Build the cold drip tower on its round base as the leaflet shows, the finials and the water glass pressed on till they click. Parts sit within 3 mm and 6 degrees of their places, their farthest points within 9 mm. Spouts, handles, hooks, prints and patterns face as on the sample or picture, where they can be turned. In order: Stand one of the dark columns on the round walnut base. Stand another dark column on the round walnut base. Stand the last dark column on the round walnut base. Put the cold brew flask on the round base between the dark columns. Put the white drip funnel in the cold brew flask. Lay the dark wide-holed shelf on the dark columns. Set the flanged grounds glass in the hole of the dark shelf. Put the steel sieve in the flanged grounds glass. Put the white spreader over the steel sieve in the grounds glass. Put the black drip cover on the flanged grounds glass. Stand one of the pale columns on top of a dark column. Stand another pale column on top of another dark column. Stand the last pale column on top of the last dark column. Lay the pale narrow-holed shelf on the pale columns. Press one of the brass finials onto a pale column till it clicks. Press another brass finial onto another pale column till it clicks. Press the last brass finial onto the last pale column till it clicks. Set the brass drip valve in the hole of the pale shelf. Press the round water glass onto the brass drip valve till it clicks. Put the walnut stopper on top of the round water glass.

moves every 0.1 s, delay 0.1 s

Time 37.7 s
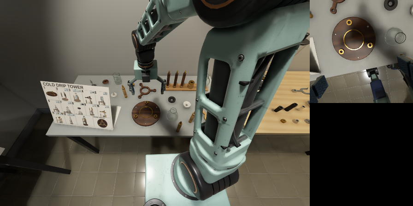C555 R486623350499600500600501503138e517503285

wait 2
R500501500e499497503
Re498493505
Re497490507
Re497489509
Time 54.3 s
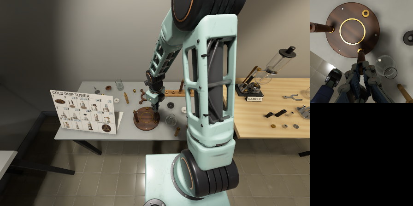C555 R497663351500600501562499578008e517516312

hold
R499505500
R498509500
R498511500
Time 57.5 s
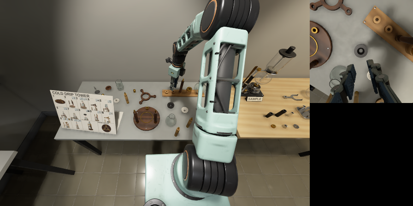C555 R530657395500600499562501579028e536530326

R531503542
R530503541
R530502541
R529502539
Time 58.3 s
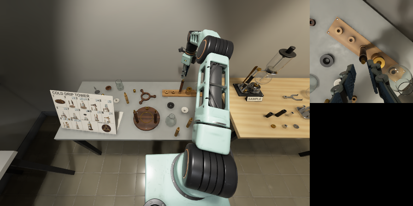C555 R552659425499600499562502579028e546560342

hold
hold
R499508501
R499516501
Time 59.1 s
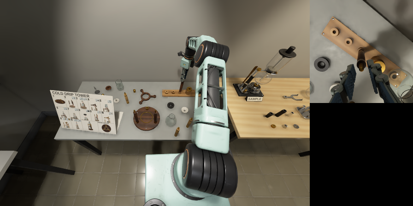C555 R552668425500600500562500579028e546565344

R501506501
R500502500
hold
R500500500500500500472
hold
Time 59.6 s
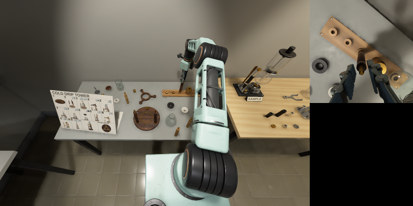C555 R552670426500600500562500579028e545567344

hold
hold
hold
hold
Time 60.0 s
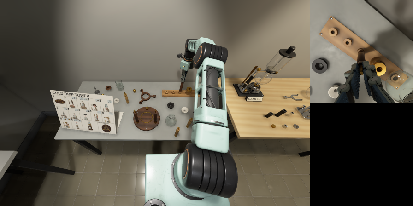C555 R552670426500600500562500579009e545567344

R500498500
R500490500
R498480498
R488474492
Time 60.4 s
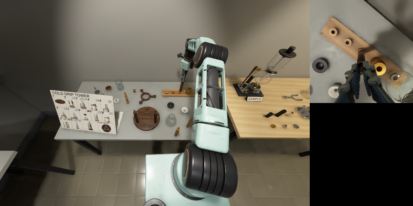C555 R552669425500600500562500579008e545566344

R475474485
R463484478
R457495474
R454501472
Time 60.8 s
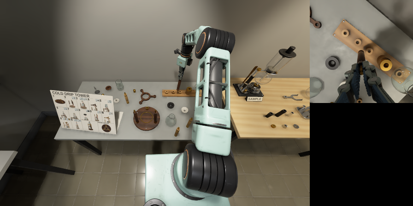C555 R542659420500600501562499579008e541551339

R454502471
R454502471
R454502472
R452502471
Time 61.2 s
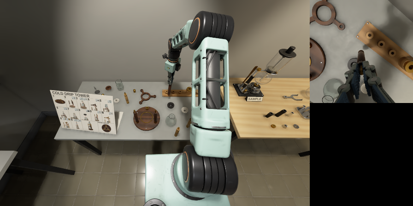C555 R522660407501600501562499579008e532540334

R453502472
R454502472
R455502472
R454503471
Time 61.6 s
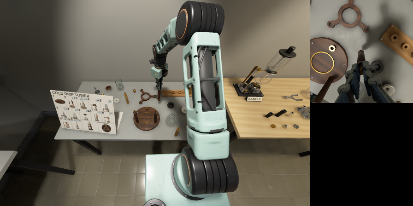C555 R501661394501600501562499578008e521534330

R456504474
R464504479
R476503486
R489502492
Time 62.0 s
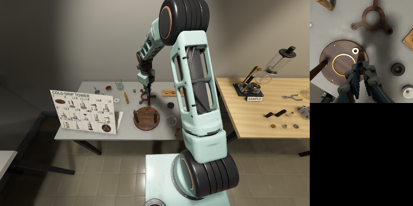C555 R482662383501600500562499578008e511531326

R497500498500500501500
hold
R500500500
hold
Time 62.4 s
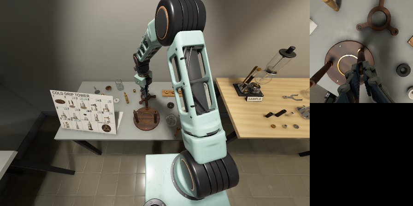C555 R479663381500600500562500578008e509531325

R499505500
R500510500
R500512500
R500512500
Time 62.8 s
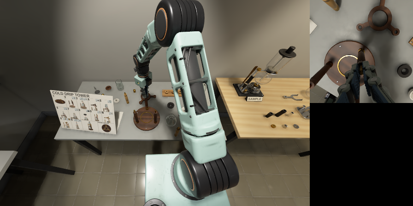C555 R479665381500600500562500578008e509532326

R500512500
R500514499
R501512499
hold
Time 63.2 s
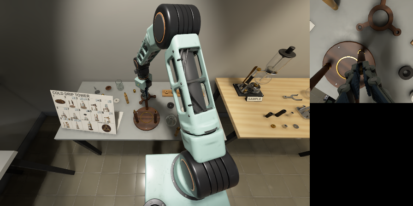C555 R479669381500600500562500578009e508535328

hold
hold
R500504499
R500501499499500500513
R500500499
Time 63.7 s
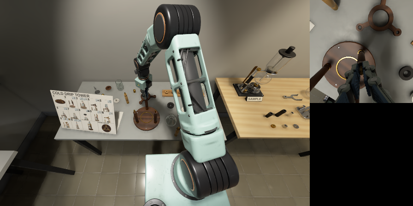C555 R479669381500600501562500578008e508534328

hold
hold
R500497500
R500485500
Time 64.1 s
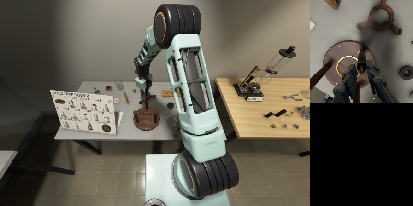C555 R479669381500600500562500578022e509534328

R503473500
R519471498
R535478496500500500540
R545497492500501500540
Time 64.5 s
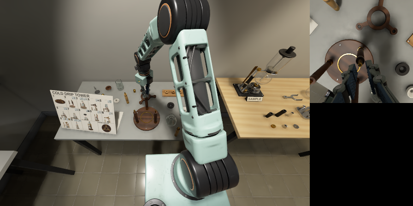C555 R483659381500600500562500579022e512528324

R548515488499501500540
R545526483
R543528479
R541528474
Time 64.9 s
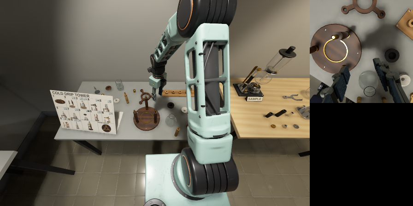C555 R502663375499600500563501578061e522525322

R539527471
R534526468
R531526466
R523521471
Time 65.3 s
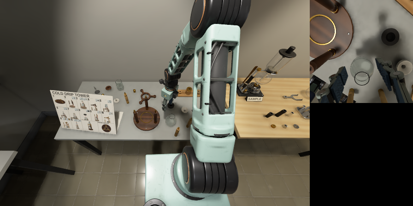C555 R519675363499600500563501578064e530527324

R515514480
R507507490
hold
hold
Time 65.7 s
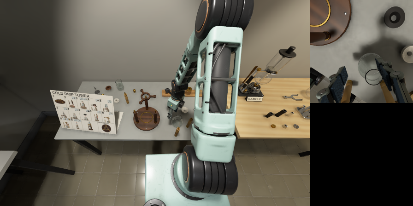C555 R527682353499600500563500578064e533528326

hold
R513500497
R527499495
R532499494
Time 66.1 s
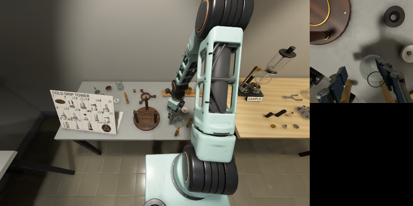C555 R529682353500600500563500578064e534528326

R529500494
R517500496
R506500499
hold
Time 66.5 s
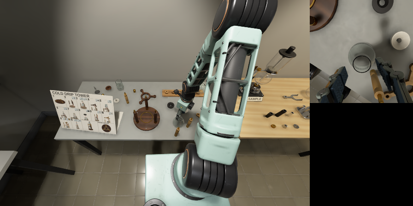C555 R540682351499600500563501578064e543528324

hold
R500510500
R499519501
R499521501
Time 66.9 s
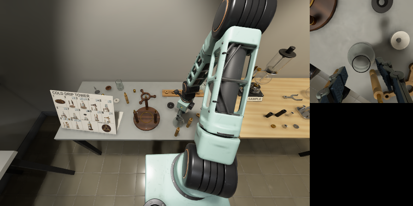C555 R540684351500600500563500578064e542529325

R500516500
R500509499
R500503500
hold
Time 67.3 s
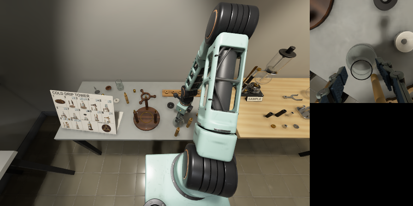C555 R540691351500600499563501578064e542535330

R500500500501499500474
hold
R500500500500500500500
hold
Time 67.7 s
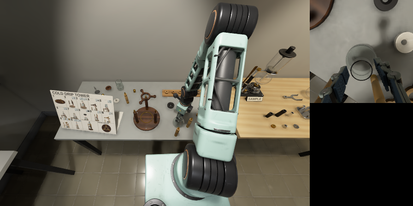C555 R540691351500600500562500579051e541535330

hold
hold
R500499500500500500493
R500497500
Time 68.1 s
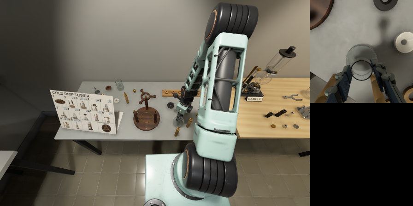C555 R540691351500600500562500578043e541535330

R499493501
R494483507
R488474515500499500500
R480466523500498499500
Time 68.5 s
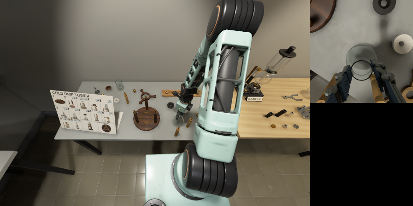C555 R538685353500600500562500578043e541532328

R474464527500497500500
R470464526500497500500
R468464523500498500500
R466464520500498500500
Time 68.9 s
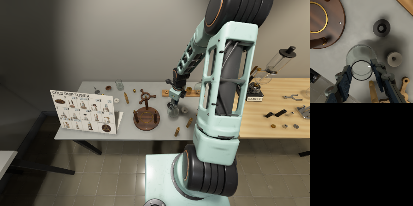C555 R526670364500600500559500581043e536524321

R463464516500497500500
R462464511500497501500
R461463507500498501500
R460463501500498500500
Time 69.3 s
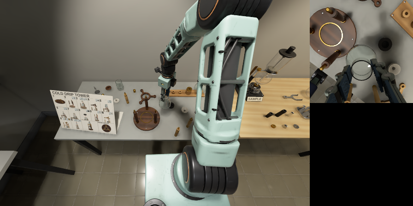C555 R510653370500600500556500583043e529518315

R460467495500497500500
R458482490500497500500
R460500487500497500500
R471525489
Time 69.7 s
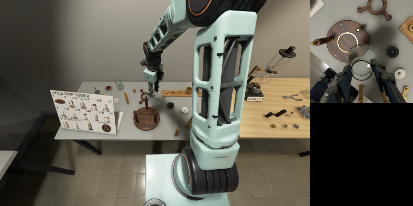C555 R492643368501600500552500585043e522514309

R482544493500498501500
R487553494
R489554493500498501500
R489551493
